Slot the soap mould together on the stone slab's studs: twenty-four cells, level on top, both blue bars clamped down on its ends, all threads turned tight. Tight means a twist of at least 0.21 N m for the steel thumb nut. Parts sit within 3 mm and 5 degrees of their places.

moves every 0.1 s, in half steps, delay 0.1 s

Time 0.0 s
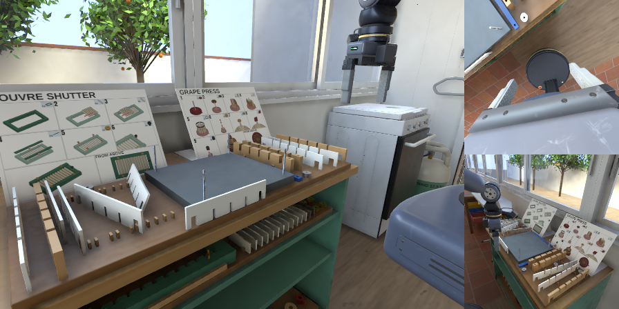C518 R580512408500600500591500542110e603410339

hold
B503503500
B509511500
B518523500
B525533500
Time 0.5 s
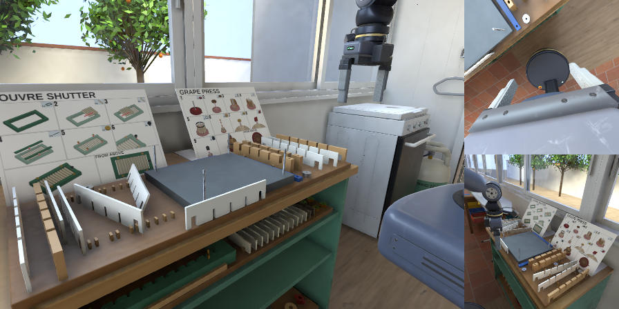C518 R575512410499600500591501542110e597410341

B531540500
B536545500
B537546500
B536545501
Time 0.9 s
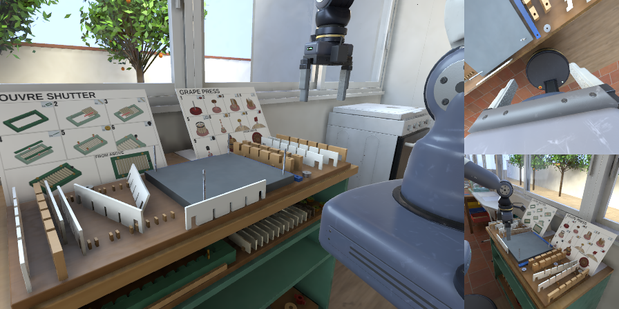C518 R554512415499600500591500542110e580410345

B533542501
B528535500
B521526500
B512515500
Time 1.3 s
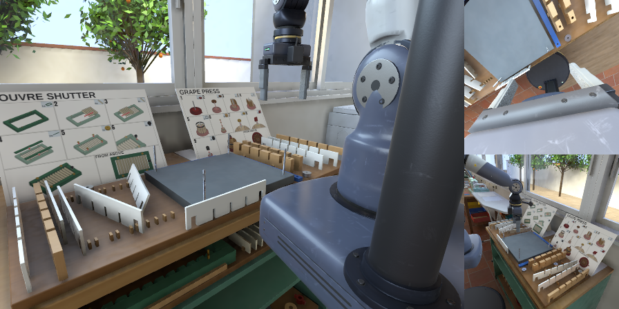C518 R531513421500600500591500542110e555410351

R505498498
hold
hold
hold
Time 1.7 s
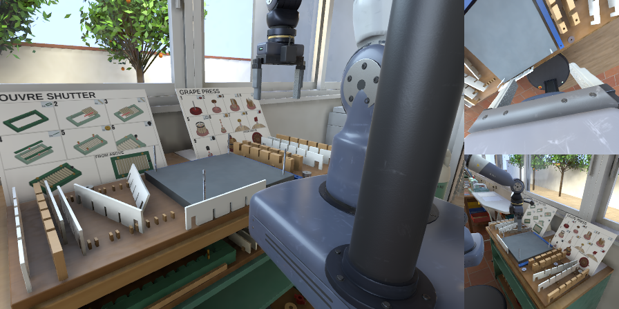C518 R530512421500600500591500542110e553410351

R499512520500496500460
R497524541500494500460
R497538565500490500460
R496548581500486500460
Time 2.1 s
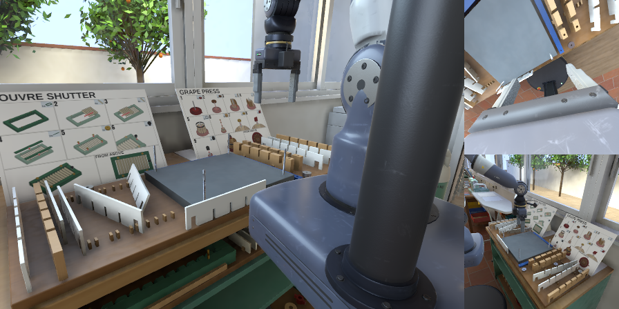C518 R529517429500600500589500546090e550412361

R496554589500486500460
R494556593500486500460
R495558596502484501460
R494558593502484501466
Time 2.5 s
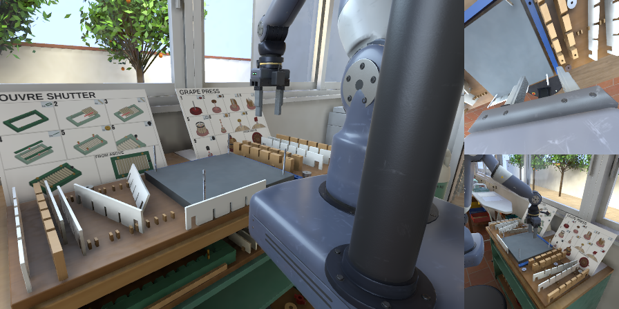C518 R528528447500600499584501555058e546418378

R495560587502486501500
R497568579503488499500
R497580564503490499500
R496586543502494501500
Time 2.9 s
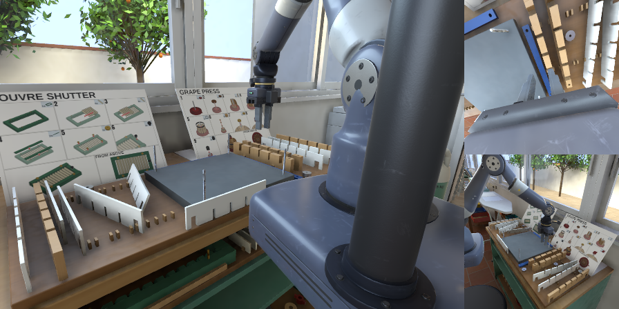C518 R527545466500600500577500563029e542434402

R498572521502496501500
R501550507
R500526500
hold
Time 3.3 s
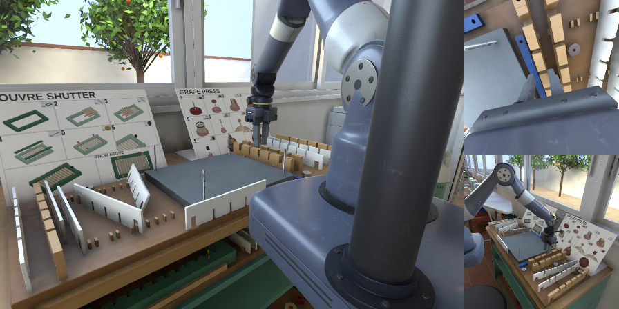C518 R527557469500600500576500565029e541441408

R501498498
hold
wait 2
R501496498
hold
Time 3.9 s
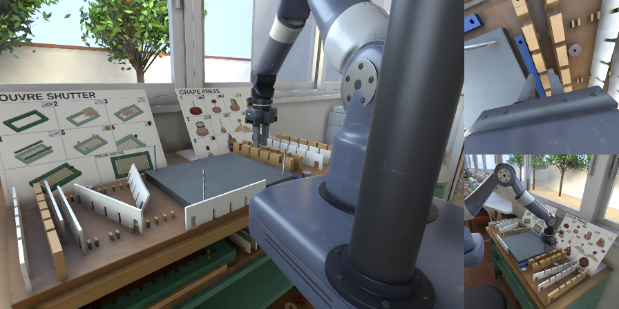C518 R527558469500600500576500565029e541441408

hold
hold
R505518498
R507536499
R505544498
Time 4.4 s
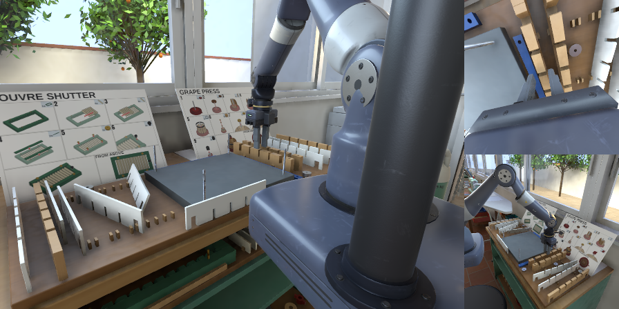C518 R527560469500600500576500565029e541442409

R501538498
R501522498
hold
hold
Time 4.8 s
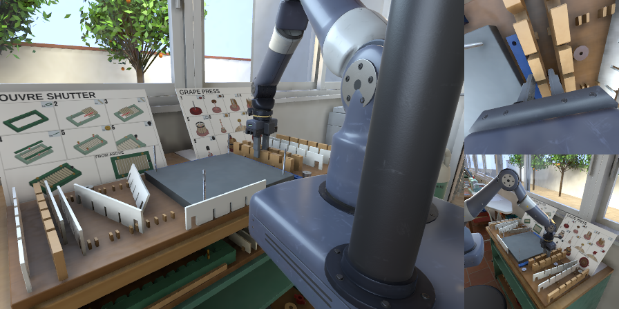C518 R528567469500600500576500565029e540446412

R501498498500500500471
hold
hold
hold
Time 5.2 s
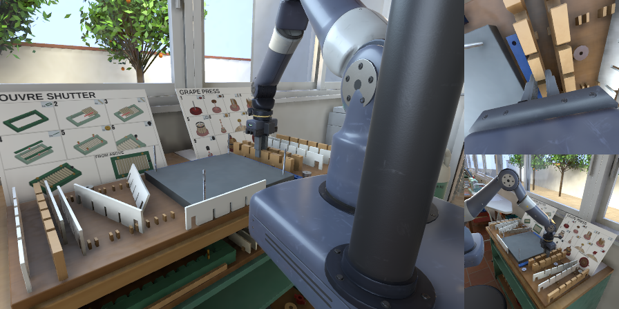C518 R528567469500600500576500565018e540446412

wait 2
R501478498
R501454498
R500428500
R501410498
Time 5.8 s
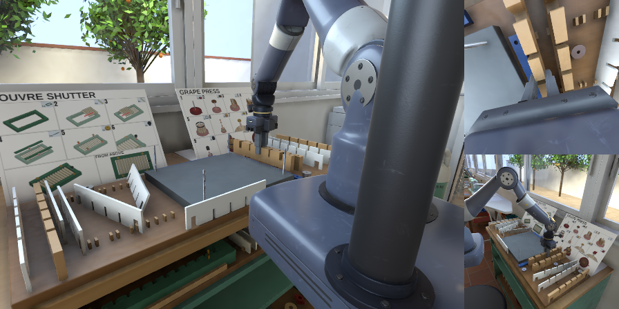C518 R528561469500600500576500565018e541441409

R497404492
R494412481
R483434458
R476454437
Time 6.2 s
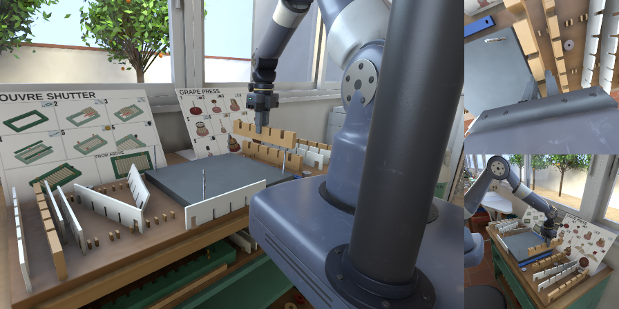C518 R527543468500600500576500565018e542434401

R472476426
R472492430
R480506450
R490514471
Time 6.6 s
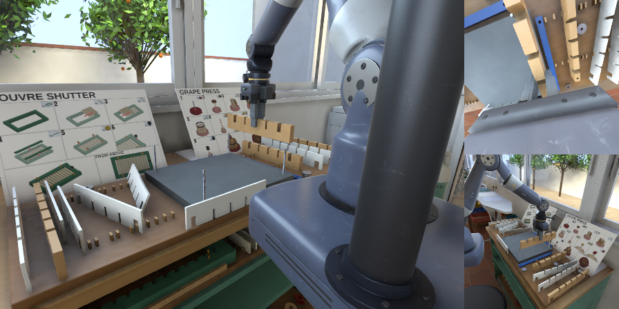C518 R521537453500600500576500565018e541425390

R496512487
hold
hold
hold
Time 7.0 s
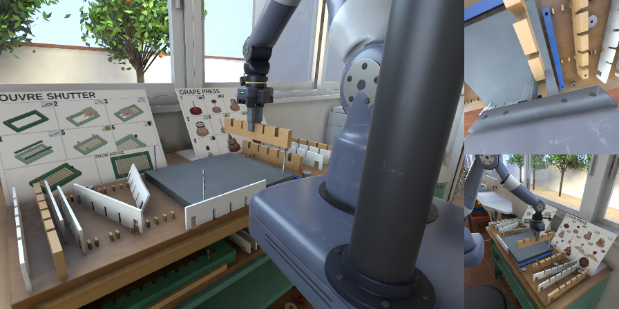C518 R519540449500600500576500565018e540425389

hold
R503500499
R504504497
R504508497
R501510498
R501506498
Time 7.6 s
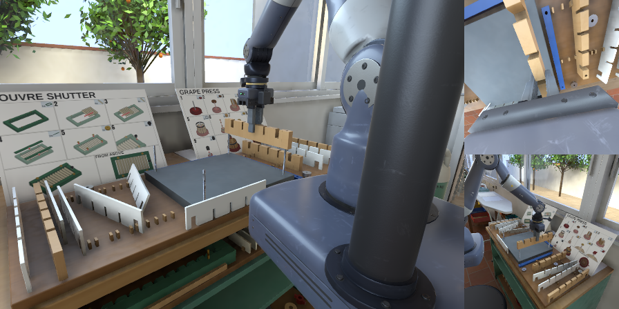C518 R519541449500600500576500565018e540425389

hold
hold
hold
R502520501
R500542500
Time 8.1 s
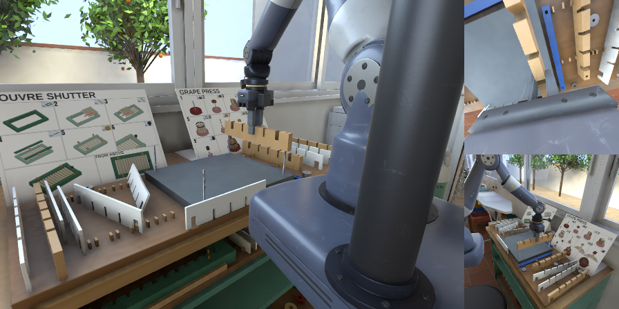C518 R519542449500600500576500565018e539426390

R501556498
R501558498
R503552499
R501542498
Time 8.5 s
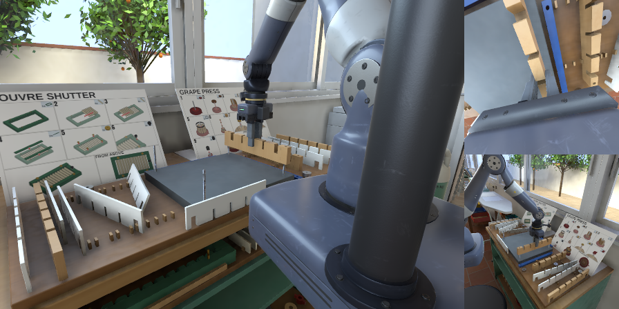C518 R519555449500600500576500565018e537432398

R501530498
R501516498
R501506498
hold
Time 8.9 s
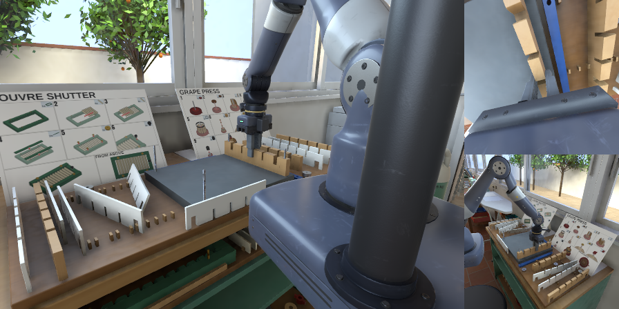C518 R519561449500600500576500565018e536435400

hold
R501498498
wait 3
R502498501500500500510
hold
R501500498
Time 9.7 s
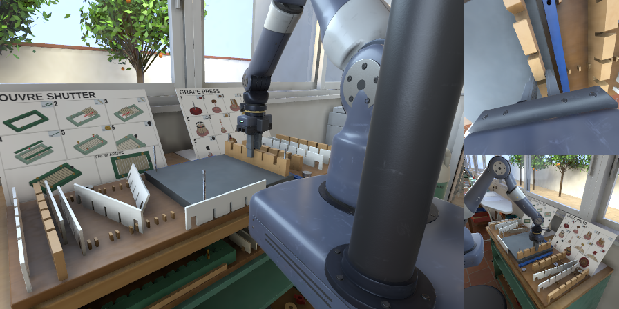C518 R519561449500600500576500565024e536435400

hold
hold
hold
R503494499
R503484499
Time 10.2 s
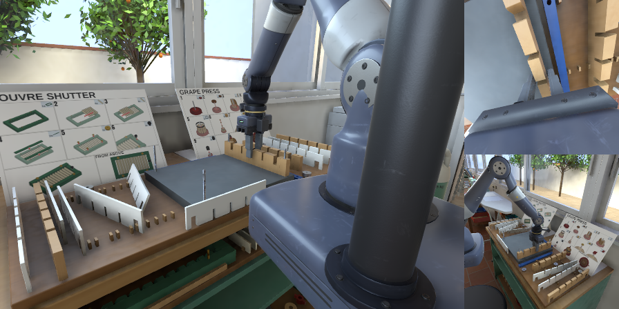C518 R519560449500600500576500565028e536434400

R501468498
R501452498
R510446512
R530462544
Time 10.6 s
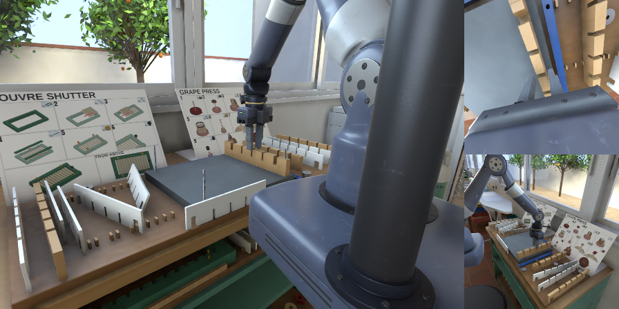C518 R520551450500600500576500565028e538430396

R545480571
R554492585
R555502588
R551520581
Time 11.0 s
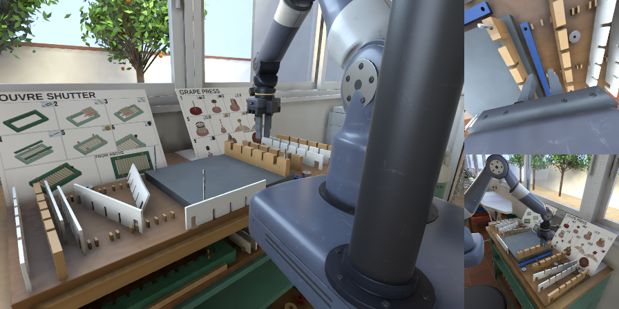C518 R529549465500600500576500565028e542434401

R541534565
R524540537
R509536513
R502520501
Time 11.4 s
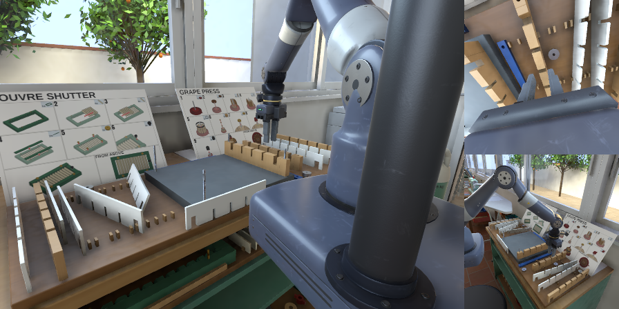C518 R537557477500600500576500565028e546445412

hold
hold
hold
R501518498
R502536496
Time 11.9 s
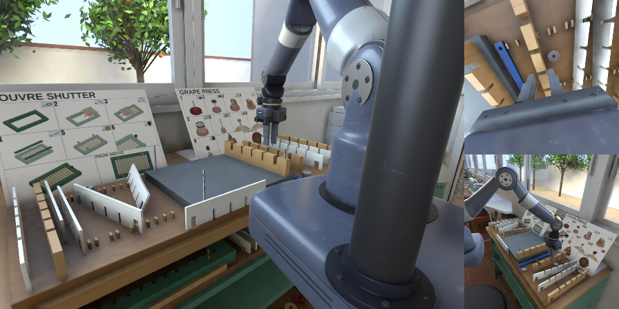C518 R537558477500600500576500565028e546446413

R502542496
R501538498502500501500
R501522498
R501506498
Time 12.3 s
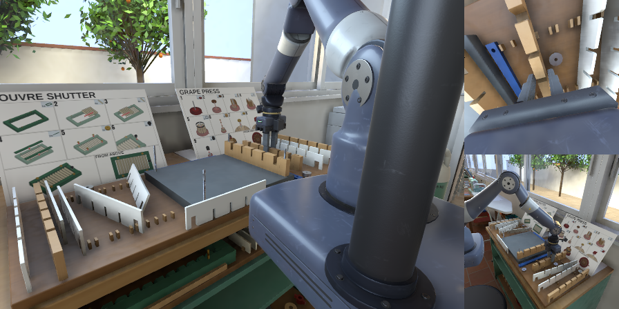C518 R537566477500600500576500565028e545449415

hold
R501498498500500500472
hold
hold
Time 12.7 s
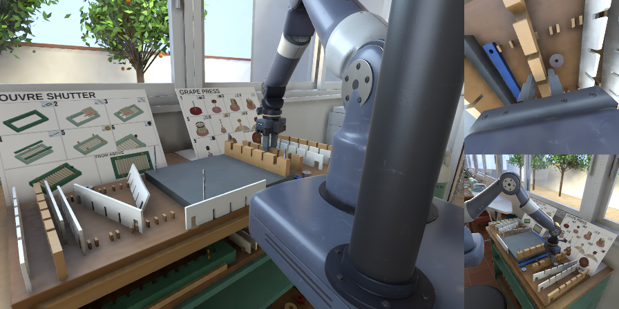C518 R537567477500600501576500565020e545450416

hold
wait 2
R501488498
R501474498
R501458498
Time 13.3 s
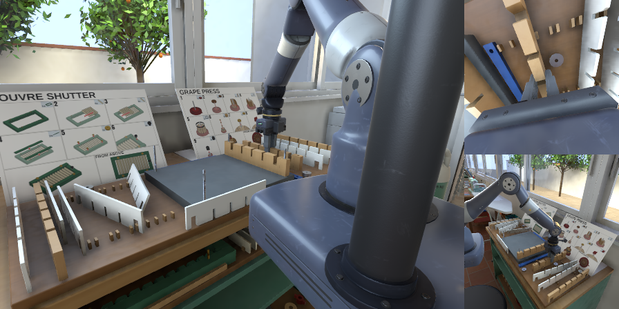C518 R537566477500600500576500565018e545448415

R501444498
R501424498
R496406496
R479406479
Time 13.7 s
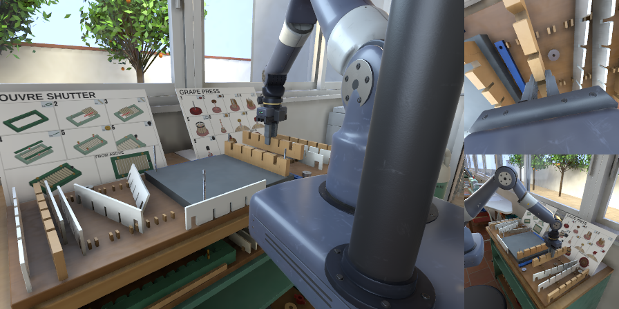C518 R537552477500600501576500565018e546440408

R462418459
R446448442
R435476432
R428490424
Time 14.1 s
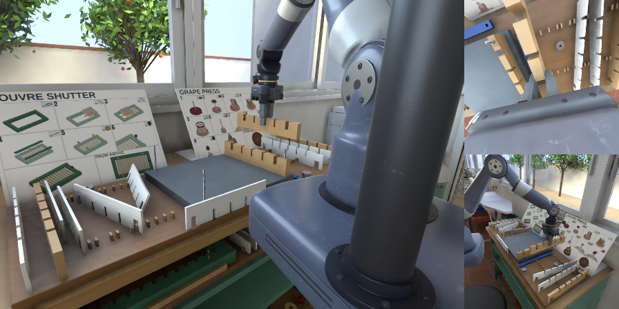C518 R527538467500600501576500565018e542430397

R430494425
R428498424
R428498424
R429498422
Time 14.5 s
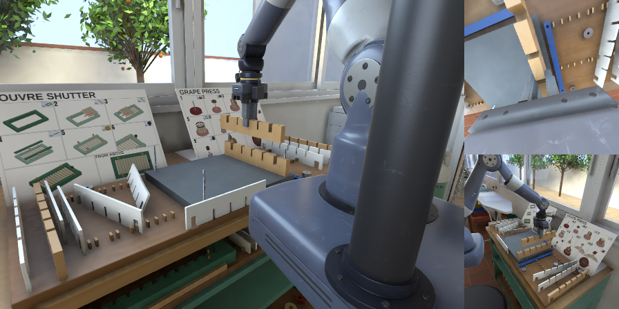C518 R513537453500600501576499565018e537426390

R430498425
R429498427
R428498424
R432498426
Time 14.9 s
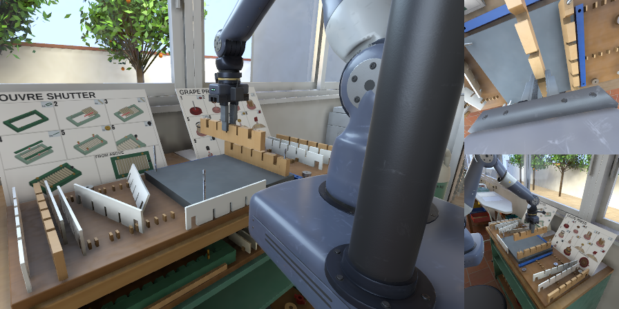C518 R497537436500600501576499565018e531423381

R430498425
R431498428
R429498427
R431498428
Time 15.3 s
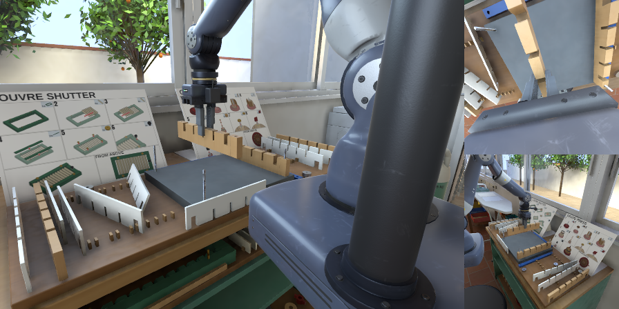C518 R481537420500600501576499565018e525422374

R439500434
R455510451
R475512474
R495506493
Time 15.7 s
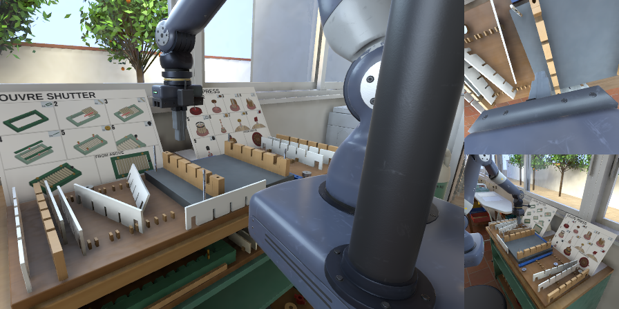C518 R468538406500600501576499565000e519423369

hold
R502500501500500500528
R508508506
R515520514
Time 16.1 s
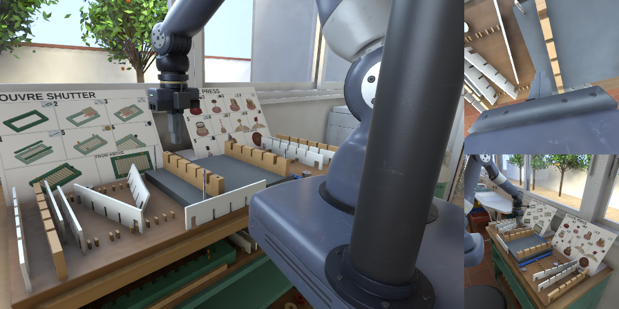C518 R466539406500600501576500565008e517423369

R524536523
R529546528499500502500
R524544523
R513534513
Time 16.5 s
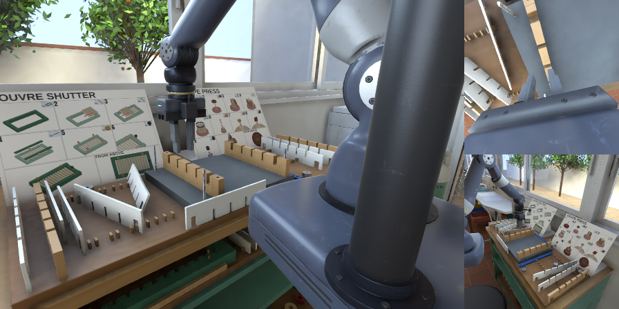C518 R471548411500600500576500565028e515427375

R506520505
R504506502
hold
hold
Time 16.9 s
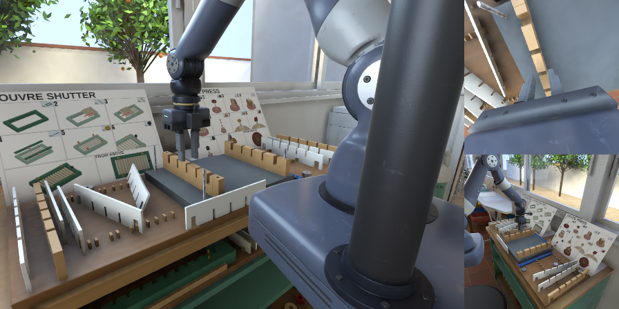C518 R472552412499600500576500565028e514428376

R504516500
R505536498
R504542500
R503536499
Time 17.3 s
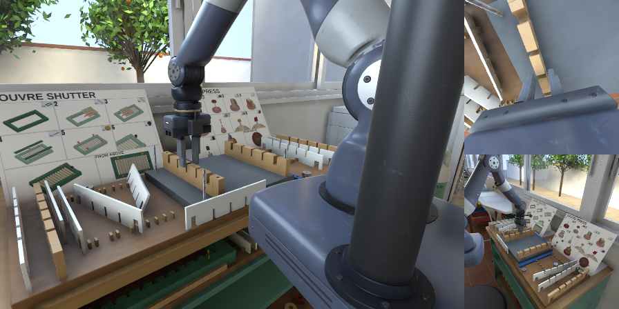C518 R473557412500600500576500565028e513430378

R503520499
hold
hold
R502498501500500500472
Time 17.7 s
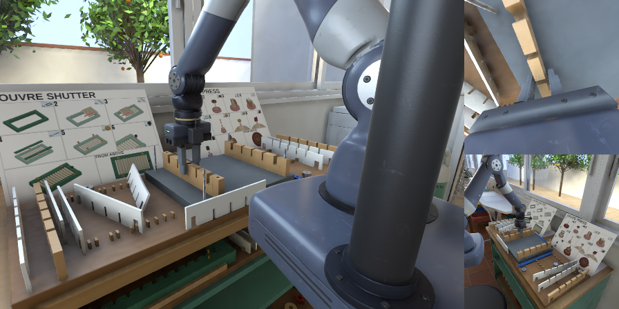C518 R473561412500600500576500565028e510433380

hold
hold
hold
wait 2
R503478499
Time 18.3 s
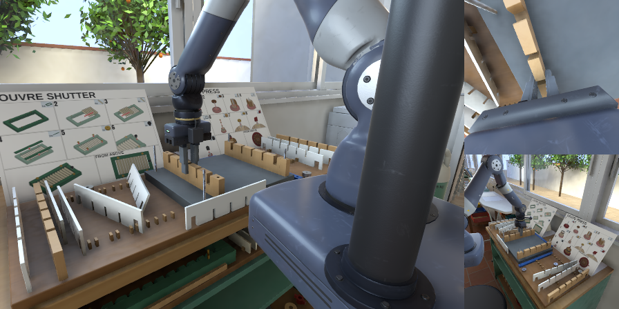C518 R473561412500600500576500565018e510433380

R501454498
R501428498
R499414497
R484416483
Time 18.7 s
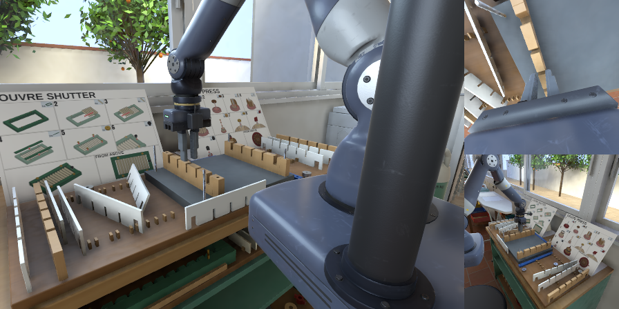C518 R473549412499600500576500565016e515428376

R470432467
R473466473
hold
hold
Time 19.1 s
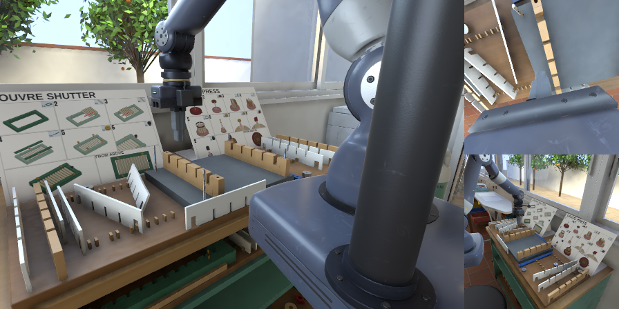C518 R468538407500600500576500565000e519423369

hold
R508512506500500500528
R516528512
R522542518
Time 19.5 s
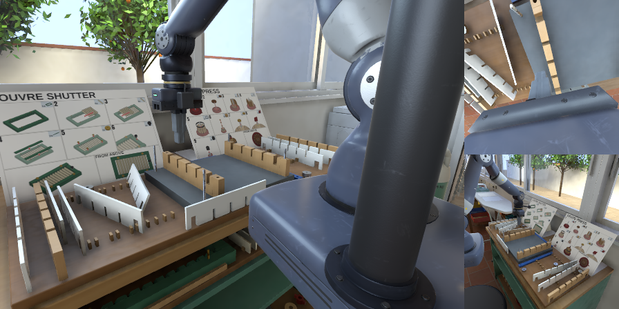C518 R469541408500600500576500565008e518424371

R523548521
R519544516
R511534510
R505518503
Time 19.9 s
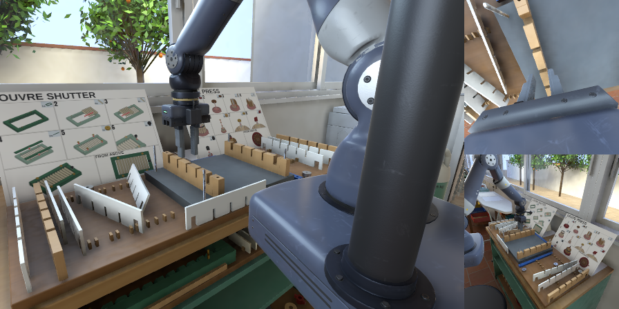C518 R472550412500600500576500565028e515427375

hold
R503498499
hold
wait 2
R503524499
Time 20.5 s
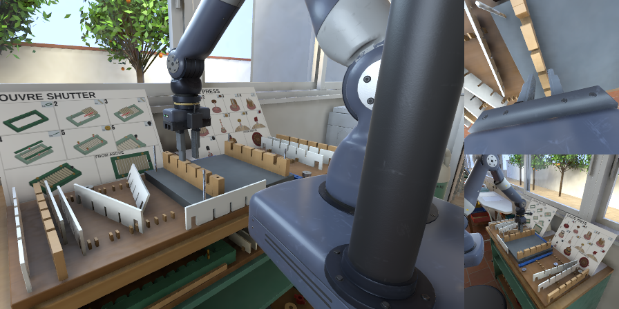C518 R473551412500600500576500565028e515428376

R503548499
R503558499
R503550499
R503530499
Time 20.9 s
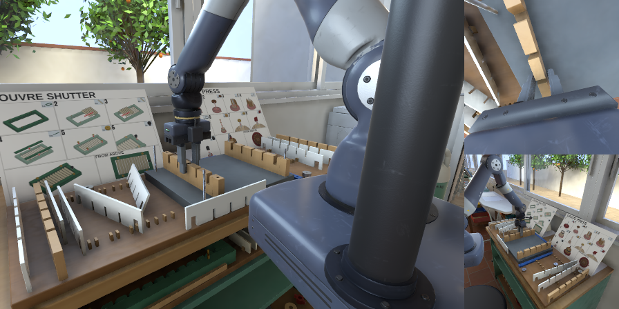C518 R473563412500600500576500565028e509434381

hold
hold
R502498501500500500472
hold
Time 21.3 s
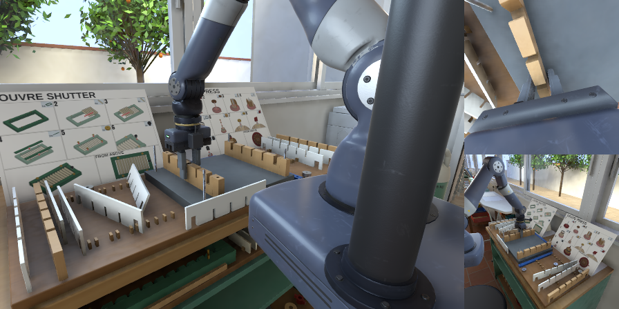C518 R473564412500600500576500565027e509435381

hold
hold
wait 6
R502486501
R502474501
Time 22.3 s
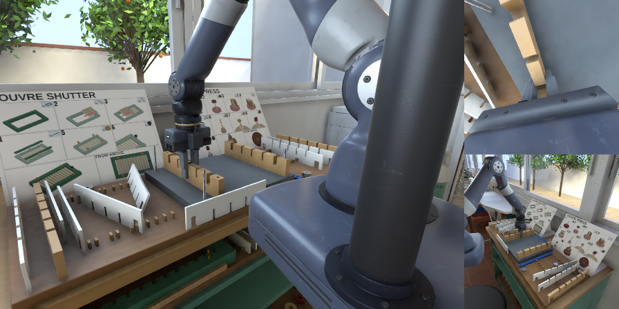C518 R473563412500600500576500565018e509434381

R503478499
hold
hold
hold
R502476501
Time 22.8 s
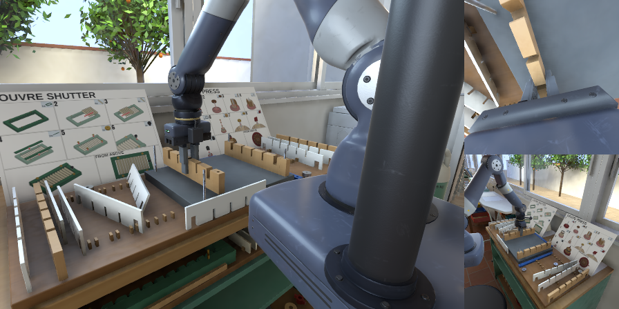C518 R473561412500600500576500565018e510433380

R502454501
R503436499
R500426496
R487434485
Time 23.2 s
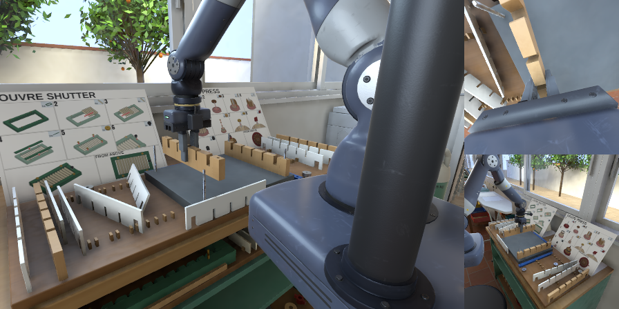C518 R473550412500600500576500565018e514428377

R473452473
R468478466
R471498468
R483504480499500502500
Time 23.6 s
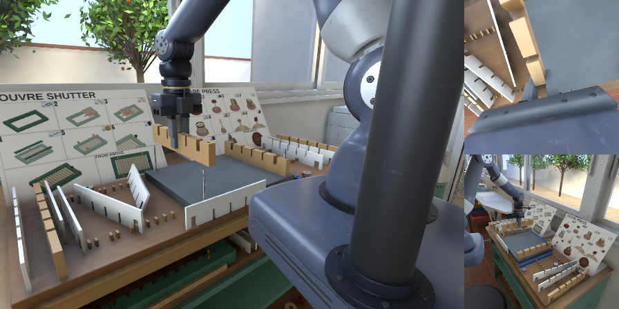C518 R467542406500600500576500565018e517424370

hold
hold
hold
hold
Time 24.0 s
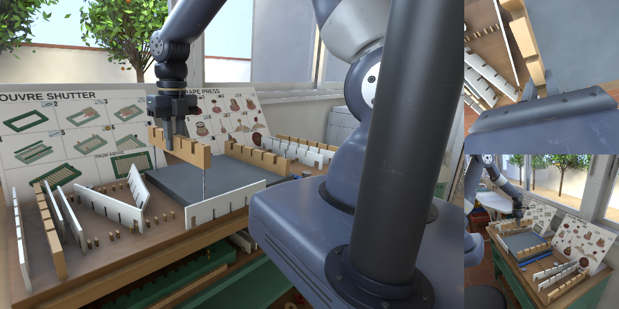C518 R465543405500600500576500565018e515425370

R502500501
R504506502
R504508500
R503510499
R503506499
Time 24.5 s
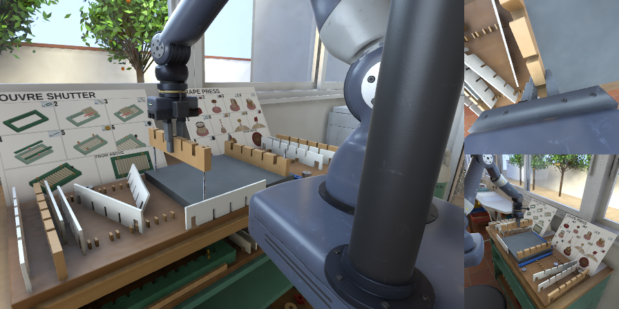C518 R465545405499600500576501565018e514426370

R503502499
hold
hold
R503520499
R503542499
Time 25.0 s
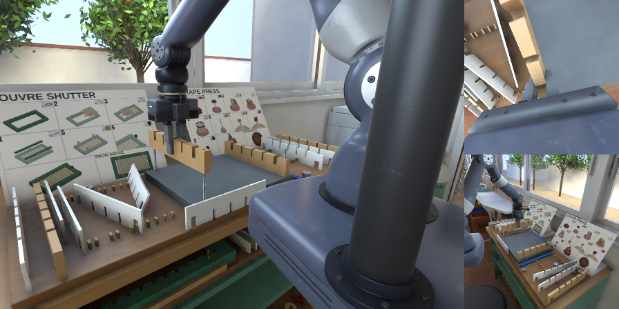C518 R466547405500600500576500565018e513427371

R503556499
R502558501
R502552501
R503542499
